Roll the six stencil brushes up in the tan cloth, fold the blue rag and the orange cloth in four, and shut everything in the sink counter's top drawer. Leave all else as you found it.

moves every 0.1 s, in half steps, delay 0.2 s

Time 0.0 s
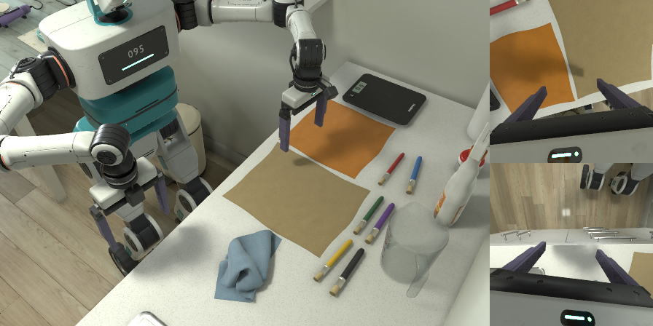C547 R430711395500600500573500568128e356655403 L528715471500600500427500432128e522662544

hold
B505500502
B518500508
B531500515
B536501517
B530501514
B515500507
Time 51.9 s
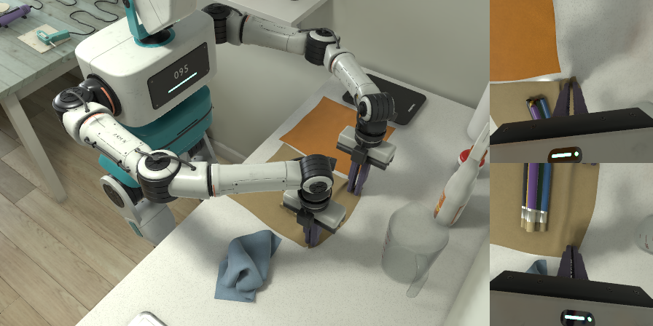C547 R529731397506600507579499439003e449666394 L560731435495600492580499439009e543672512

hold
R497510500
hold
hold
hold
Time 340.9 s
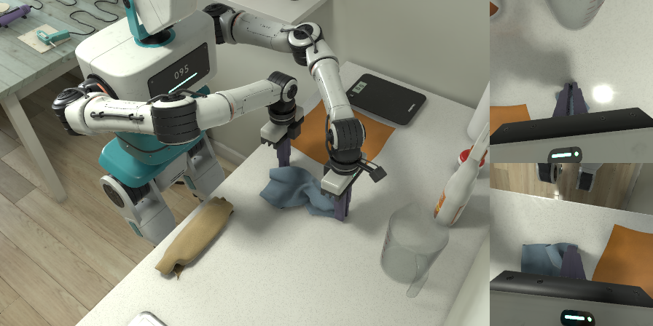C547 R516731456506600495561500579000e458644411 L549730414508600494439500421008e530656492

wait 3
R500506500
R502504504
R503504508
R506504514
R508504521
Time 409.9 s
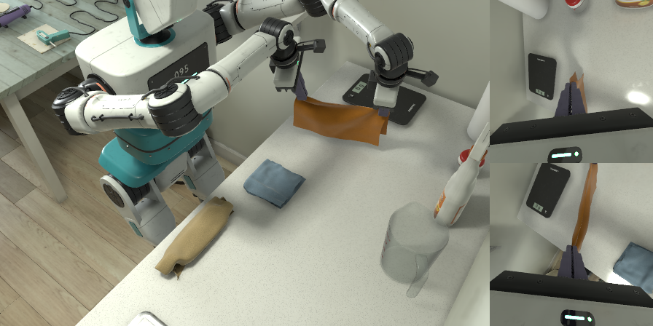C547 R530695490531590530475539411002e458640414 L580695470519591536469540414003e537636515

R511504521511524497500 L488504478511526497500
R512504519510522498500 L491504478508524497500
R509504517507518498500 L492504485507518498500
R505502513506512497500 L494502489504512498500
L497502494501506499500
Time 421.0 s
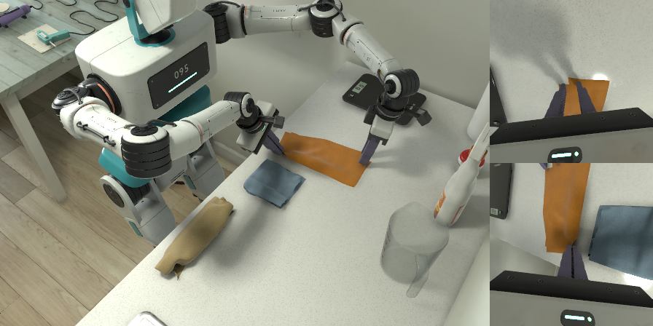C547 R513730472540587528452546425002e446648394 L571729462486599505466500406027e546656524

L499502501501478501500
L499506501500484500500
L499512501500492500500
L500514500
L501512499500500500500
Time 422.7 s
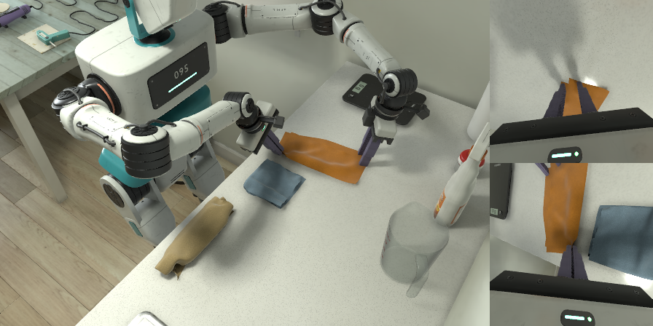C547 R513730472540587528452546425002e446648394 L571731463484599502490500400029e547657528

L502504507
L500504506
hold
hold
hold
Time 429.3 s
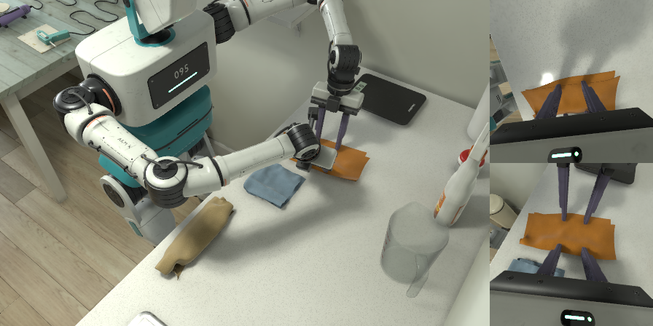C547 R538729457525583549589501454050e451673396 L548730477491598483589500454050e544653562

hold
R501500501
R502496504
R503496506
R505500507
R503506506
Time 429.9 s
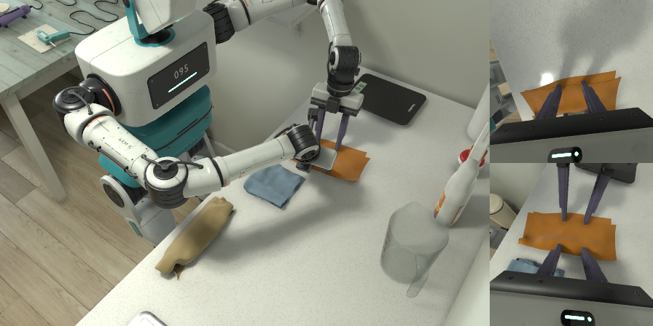C547 R538730457525583549589500454050e452673396 L548731477491598483589500454050e544653562

R500508503
R500506500
hold
hold
hold
R501508501
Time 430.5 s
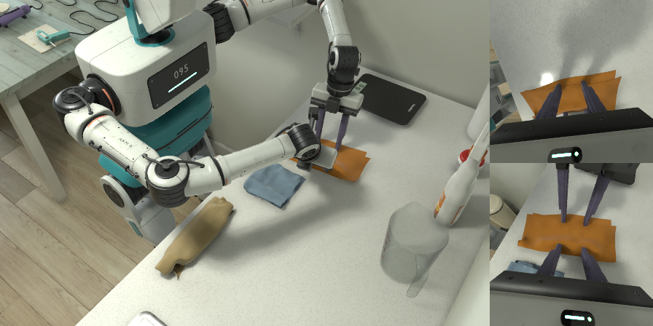C547 R539730458525583549589500454050e452673397 L548731477492598483589500454050e544653562

hold
L500506500
R499508501500500500490 L500506500500500500490
R500510503500500500490 L500506500500500500490
R500510503500500503490 L500506500500500500490
hold
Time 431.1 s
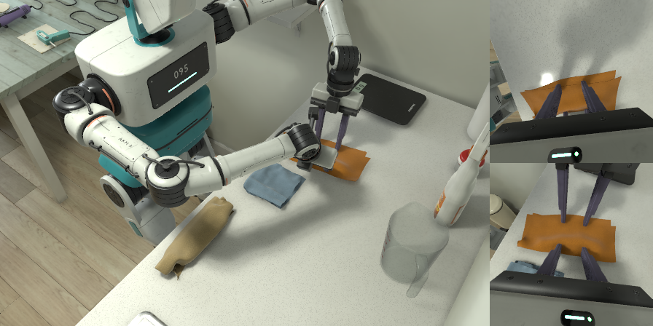C547 R539730458526583549589500454050e452673396 L548731477492598483589500454050e544653562

R499510499499500501490 L500506500500500500490
R499510501499500501490 L500506500500500500490
R499510501500500503490
hold
L501504501
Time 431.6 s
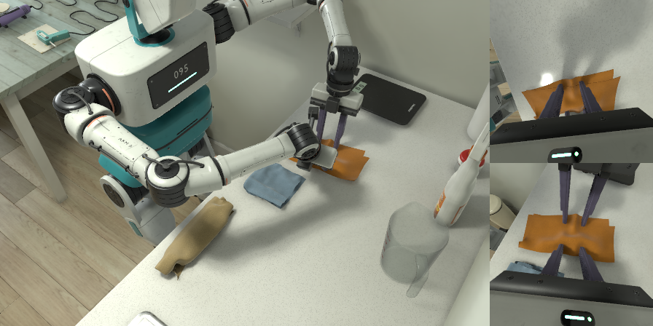C547 R539730459526583549589500454040e452673397 L548731477492598483589500454041e544653562

L501506501
R499512501499498501490 L500506500500500500490
R499512501499498501490 L501506501500500500490
R497510500500500503490 L501506501500500500490
L500506500501500501490
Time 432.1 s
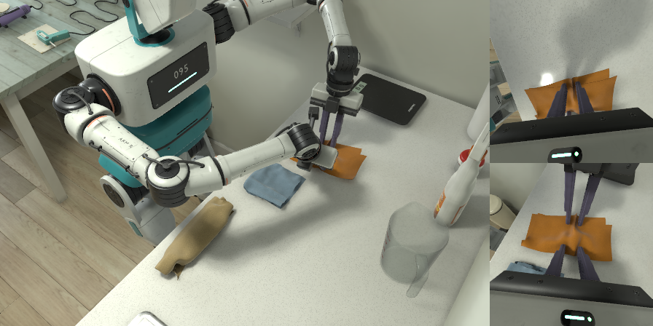C547 R539730459526583549589500454031e452673397 L548731477492598483589500454021e544653562

R499512501499500501490 L500506500501500501490
R500512500499500501490
R500512500500500503490
L501508501
R497512500
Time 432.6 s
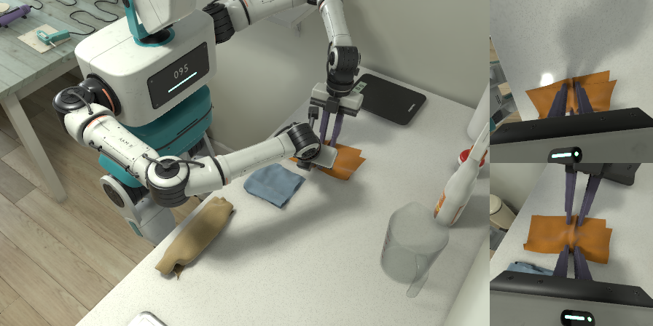C547 R539730459526583549589500454013e452673397 L548731477492598484589500454018e544653562

hold
hold
R497512500499498501494 L501508501500500500494
R497512500499498501494 L501508501500500500494
R499512499500500503495 L501508501500500500494
hold
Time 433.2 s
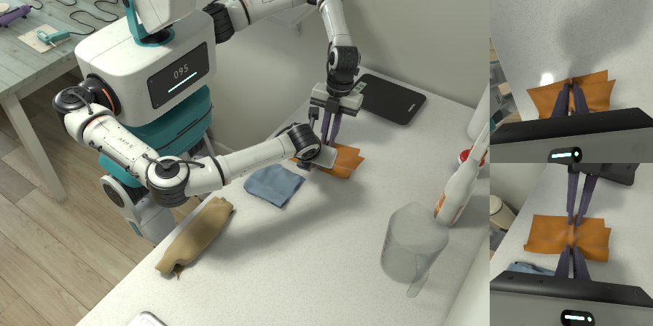C547 R539730459526583550589500454009e452673397 L548731477492598483589500454012e544653562

L500508500
hold
hold
R499512499499500501490
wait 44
R499502499 L501498501
R499492499 L503488500
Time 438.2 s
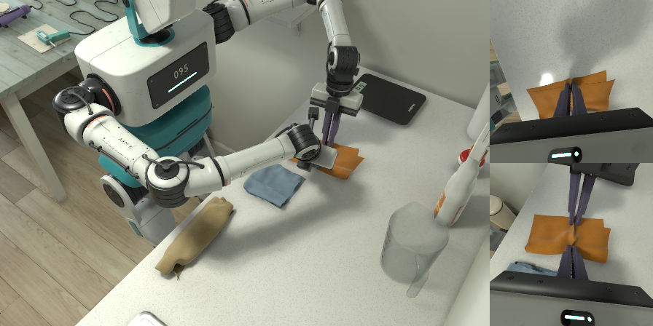C547 R539730459526583550589500454003e452674397 L548731477492598483589499454006e544653562

R501478499499498501500 L504474498499498501490
R503464497 L504462498
R504460496 L507458495
R505460494499500499500 L508460494499500499500
R508464491500502497500 L511462491
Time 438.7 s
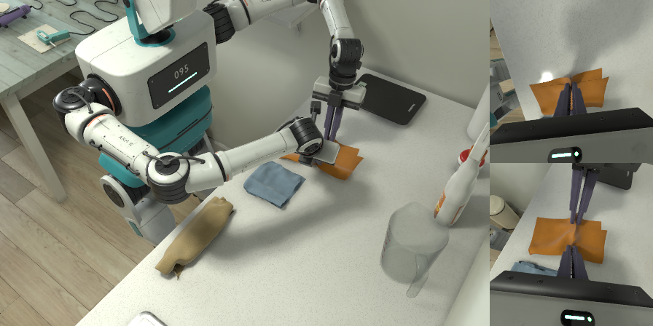C547 R539724458525583550589500455003e453671397 L549724477491598482589500455006e544652563

R511464491500504497500 L514462491498502496500
R512464490499506499500 L514464491498504496500
R511462491497506497500 L514464491497502497500
R510464490498504496500 L515462490497502497500
R511464488498504496500 L515464490497502497500e497482492
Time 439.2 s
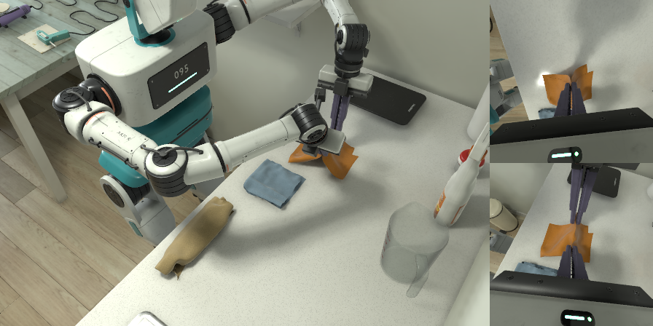C547 R542714456528583548588498452003e453665398 L552714474493598481589497454005e543649561

R514466485497506497500 L517466488498502496500
R515466487497508497500 L518466487497502494500
R519468485498508496500 L522470485497502494500
R521472484497508494500 L525474482497502494500
R523474481497508494500 L528476479495504493500
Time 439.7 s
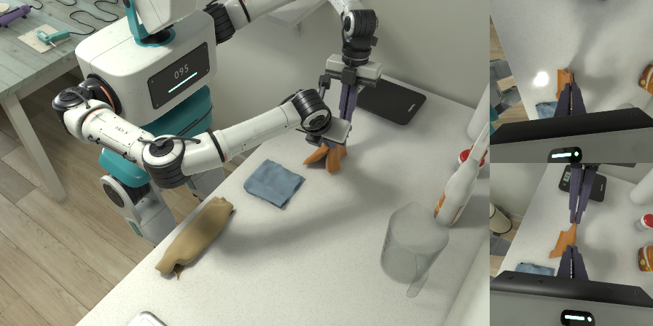C547 R546704453533583544585494447003e453660398 L557704471496598478587492452005e543645559

R526476481497510494500 L530476479495504493500
R528476479497510494500 L530478479495504493500
R528476479495510493500 L528480479495502493500
R522482482497508494500 L522482482497502494500
R515488487497506497500 L517486488498502496500
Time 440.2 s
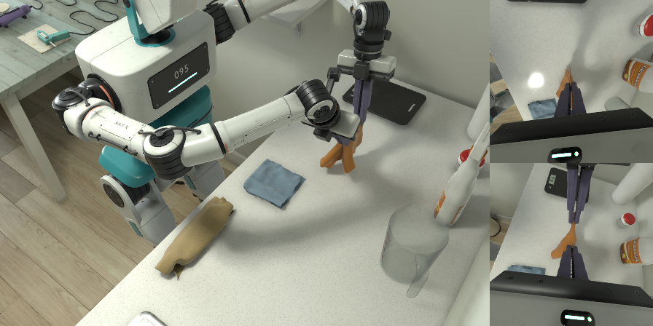C547 R553697447541582539580489441003e454656400 L564697465501597475585486449005e543643554

R508492494
hold
L501500501
hold
hold
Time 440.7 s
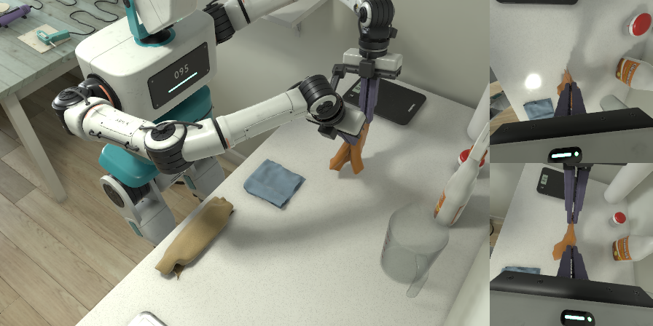C547 R556694445544582536577486438003e455654402 L567695463503596473584483449005e543642551

hold
L500500500
hold
hold
hold
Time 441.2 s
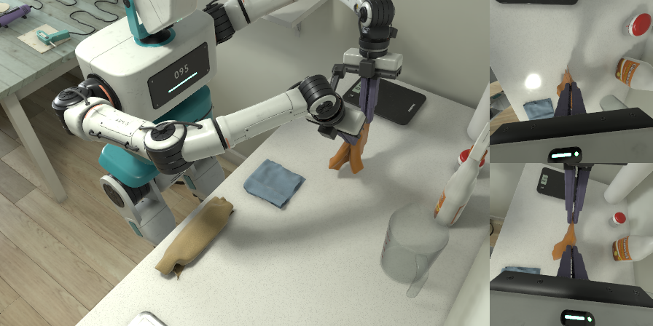C547 R556694445544582536577486438003e455654402 L567695463503596473584483449005e543642551

hold
hold
hold
hold
hold
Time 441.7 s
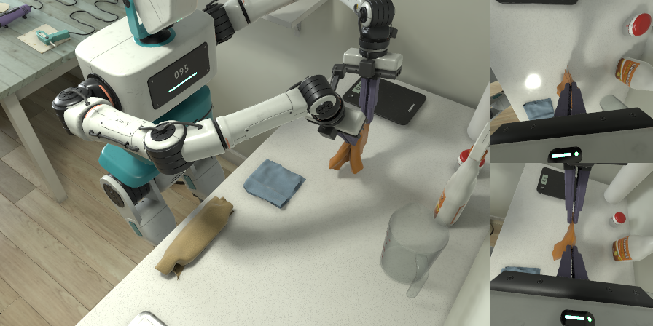C547 R556694445544582536577486438003e455654402 L567695463503596473584483449005e543642551

hold
hold
hold
hold
hold
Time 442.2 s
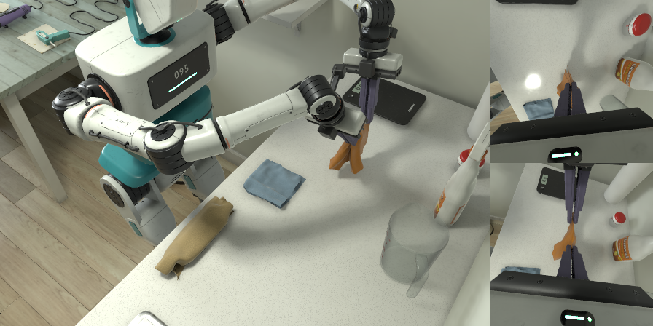C547 R556694445544582536577486438003e455654402 L567695463503596473584483449005e543642551

hold
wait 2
R503502497497500494500 L506502497497502494500
R507502493491498489500 L510502493494502489500
R511504488487496485500 L512504490488502483500
R515504487484496479500 L517504488486504479500
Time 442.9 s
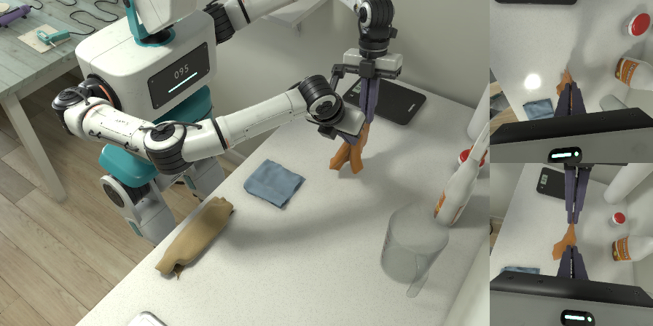C547 R556694445545582535577484438003e454654401 L568695462504596473584482448005e543642552

R516504485482498478500 L518504487485504478500e497504524
R515504484482498478500 L518504484485504478500e497506524
R515502484482496478500 L518502484485504478500e497508524
R515502487482496481500 L516504485486504479500
R512502487487498485500 L514502488489504482500
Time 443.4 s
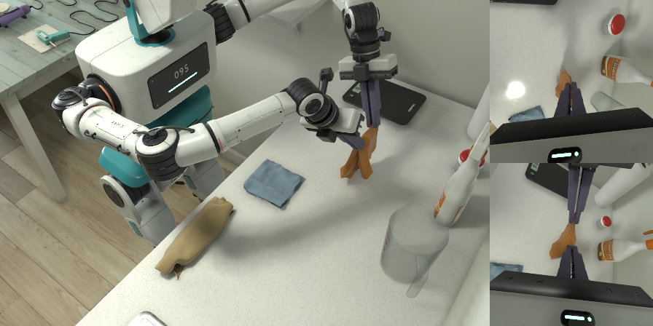C547 R560696441559577525574461445003e451653397 L572696459521590461576460449004e542644558

R508502491491498489500 L510502493492502488500
R504502496495498493500 L504500496
L501500499499502499500
hold
hold
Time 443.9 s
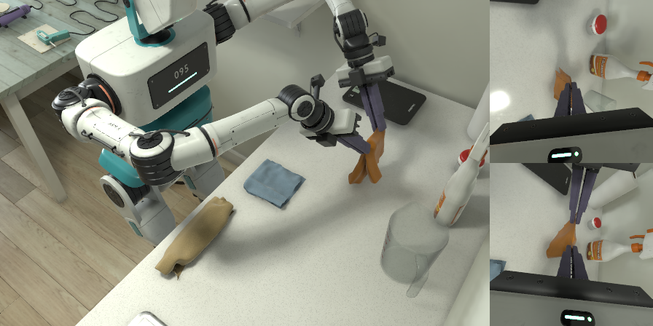C547 R563696439568571518569446452003e449653395 L575697456531582453569446451004e542646562

hold
hold
hold
R501508496 L503506497
R504516493 L504514493501498499500
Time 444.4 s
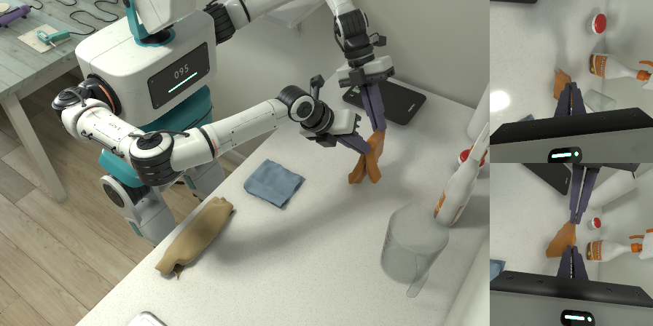C547 R563696439568571518569446452003e449654395 L575697456531582452568446451004e542646562

R504522490 L504522490
R500524492503500500500 L500528492503500500500
R490526499504500501500 L492530500503500503500
R482528505503500503500 L485526508503500503500
R476526511503502506500 L479524514504502504500
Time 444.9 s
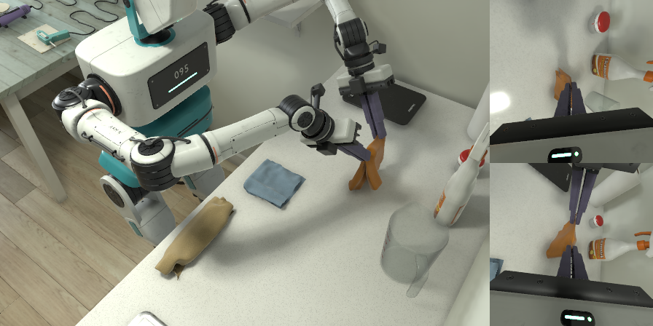C547 R563701437568571519569447451003e449656394 L575702454531583454569447451004e543647560

R474526514505502507500 L476526514505502507500
R472526515505502507500e493498493 L475528515505502507500
R472524518506502508500 L474526517506502508500
R472524518507500510500 L472524521507500510500
R472526518507500510500 L474524519509500511500
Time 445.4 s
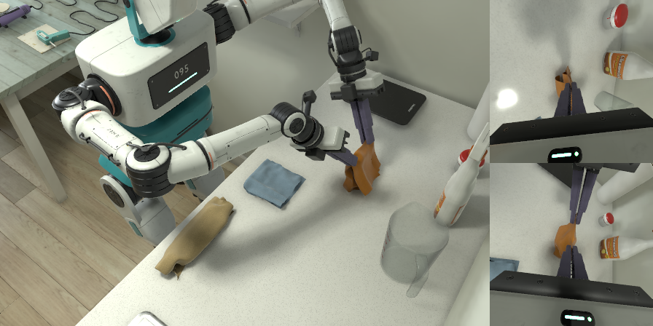C547 R556709441565573521571452448003e446658391 L569709457526586456571452448004e543649561

R472526518508502512500 L472526518509502511500
R470526518508502512500 L472526518509502511500
R471524519507500510500 L474526519509502511500e500498500
R472524518509500511500 L474524519509500511500
R471524519508500512500 L472522521507500510500
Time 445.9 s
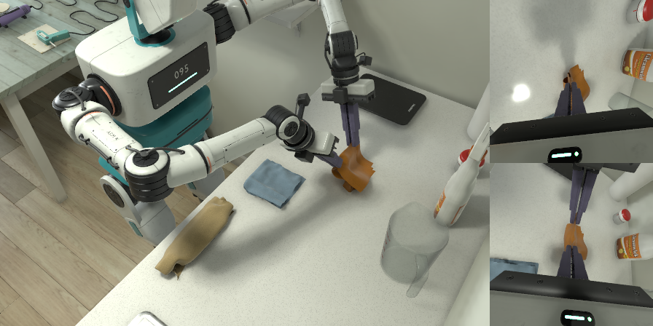C547 R549716446557578526574464444003e445660390 L561716463516591463574464444004e543651562

R471522519506500511500 L472524521509500511500
R471522519509500511500 L472524521509500511500
R471522519509500511500 L472522521509500511500
R471522519507500510500 L472522521507500510500
R470522521507500510500 L472522521507500510500
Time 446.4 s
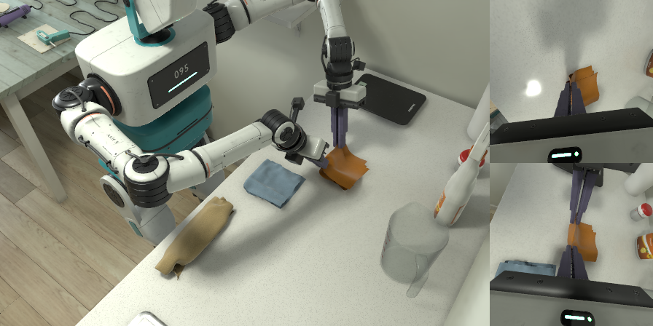C547 R541722451549581532577476441003e444663389 L554723468507595470577476441004e543651563

R471522519509500511500 L472522521507500510500
R472520521506500511500 L474520522507500510500
R478516518506500508500 L479516519507500507500
R482514511505500507500 L485512513506500505500
R489512506 L492508506
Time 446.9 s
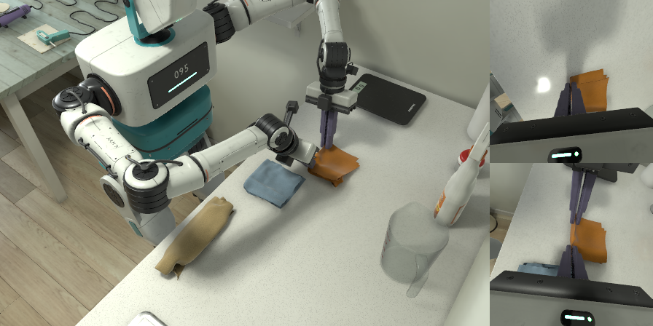C547 R533727457542582538579487440003e444666388 L546729474498597477579487440004e543653564

hold
R497506500
hold
R499504499499500501510 L500500500500500500510
R496504502500500503503 L499500501501500501503
R494504503502500504509 L496500504503500503510
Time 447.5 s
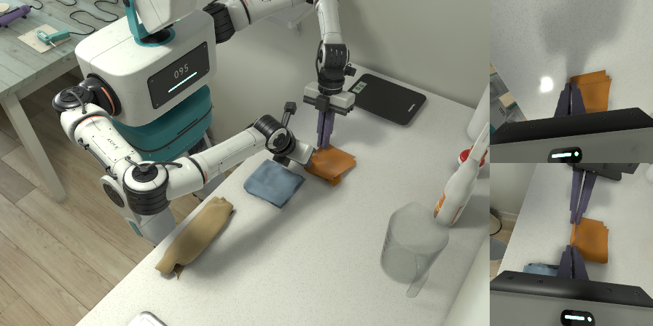C547 R532729458541582539579489440004e443667388 L545730475497598478579489440004e544654564

R490502505503500506500 L495500506503500503500
R489500506503500506515 L490498507503500506508
R490496507502500504500 L489496509503500506500
R490496507503498506511 L492496509504500504508e499490499
R489494506503498506500 L490494507504500504500
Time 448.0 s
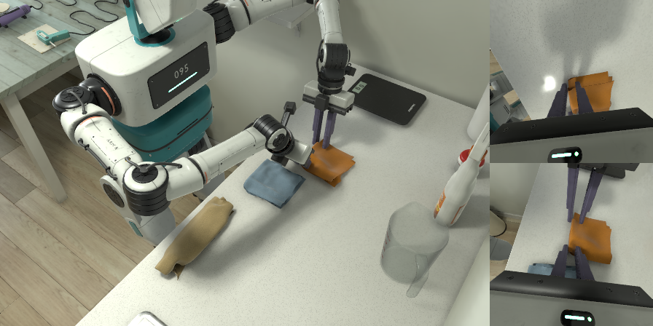C547 R529729459538583541579494439023e443667388 L543729477493598481579493440022e544654564

R487490505503500506500 L490490507504500504500
R486482503 L489484509504500504500
R487478499500500506505 L493478507504500501505
R487472491497500509500 L496470502506500500500
R488466483495500506500 L497464497
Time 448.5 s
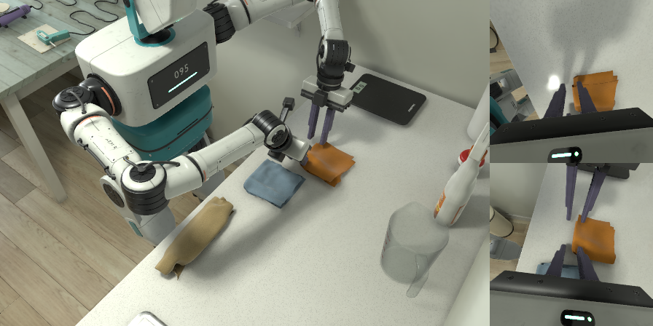C547 R526726461534584543580498440034e443666387 L540726479490598484580499440034e543652564

R486462476492500506500 L501462496504500498500
R482462472490500507500 L503462491504500498504
R473466467488500508500e484456496 L499468486504500498500
R462474462485502508503e477454492 L495472485503500497500
R449478458482502508500e471466487 L492476482503502497500
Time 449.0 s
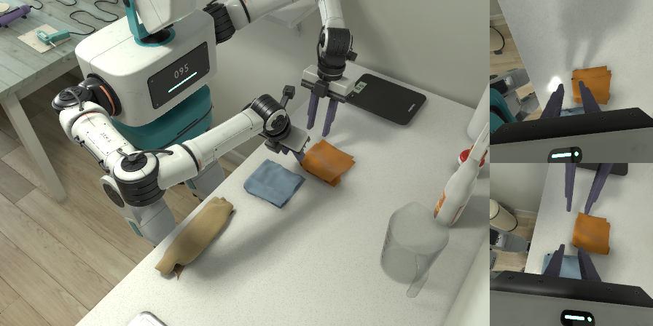C547 R521716455528589537580500440034e441659387 L540717478491599488580500440038e543648561

R440482455480502506500e467468486 L489480479503500497504
R439484454480502506500e463464487 L489484479504500498500
R439484454479500508500 L489482482
R439484454479500508500 L489482482503500497500
R439484454479502508500 L489482479503500497505
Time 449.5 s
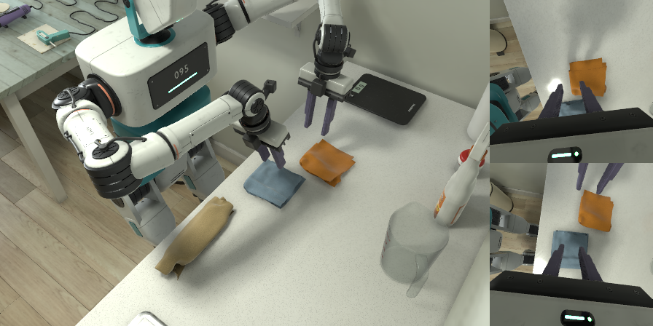C547 R506710443523595520579493439037e432648383 L538711473493599492579501439042e543643554

R437484453479502508500 L488482478503500497500e495478473
R439484454479502508503 L489482479e495478473
R439482454481502509500 L491482481501500499500
R440482455481502509500 L489484482503500497503
R451486465483500506500 L491488483
